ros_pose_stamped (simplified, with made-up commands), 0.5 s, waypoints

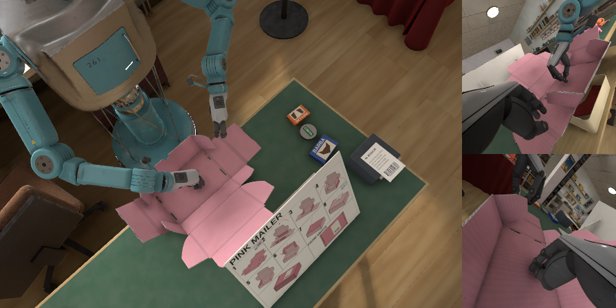R 589 -61 816, 5 9 -100, 50 86 10, 0, tips 14 49 117, 24 49 124, 4 47 124. L 518 118 861, 15 -27 -95, -85 45 -27, 14, tips 11 -32 123, 22 -60 127, 3 -61 127. Base. Camera 997 -142 1949, -33 20 -92, 68 72 -9
right_pose: {position: {x: 0.5888, y: -0.0606, z: 0.8162}, orientation: {x: 0.262, y: 0.964, z: 0.048, w: 0.012}}
right_gripper: {position: 0.0000}
right_thumb: {thumb_x: 0.0143, thumb_y: 0.0492, thumb_z: 0.1167}
right_index: {index_x: 0.0240, index_y: 0.0488, index_z: 0.1245}
right_middle: {middle_x: 0.0036, middle_y: 0.0465, middle_z: 0.1238}
left_pose: {position: {x: 0.5181, y: 0.1182, z: 0.8613}, orientation: {x: 0.499, y: -0.852, z: 0.158, w: 0.004}}
left_gripper: {position: 0.0138}
left_thumb: {thumb_x: 0.0107, thumb_y: -0.0318, thumb_z: 0.1234}
left_index: {index_x: 0.0219, index_y: -0.0599, index_z: 0.1267}
left_middle: {middle_x: 0.0026, middle_y: -0.0612, middle_z: 0.1265}
base: {forward: 0.0000, left: 0.0000, turn_left: 0.000}

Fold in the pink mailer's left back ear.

right_pose: {position: {x: 0.5866, y: -0.0619, z: 0.8076}, orientation: {x: 0.262, y: 0.964, z: 0.042, w: 0.010}}
right_gripper: {position: 0.0001}
right_thumb: {thumb_x: 0.0102, thumb_y: 0.0428, thumb_z: 0.1195}
right_index: {index_x: 0.0262, index_y: 0.0559, index_z: 0.1268}
right_middle: {middle_x: 0.0026, middle_y: 0.0503, middle_z: 0.1257}
left_pose: {position: {x: 0.5946, y: 0.1451, z: 0.8570}, orientation: {x: 0.637, y: -0.727, z: 0.208, w: 0.152}}
left_gripper: {position: 0.0437}
left_thumb: {thumb_x: 0.0127, thumb_y: -0.0168, thumb_z: 0.1234}
left_index: {index_x: 0.0209, index_y: -0.0759, index_z: 0.1257}
left_middle: {middle_x: 0.0039, middle_y: -0.0756, middle_z: 0.1257}
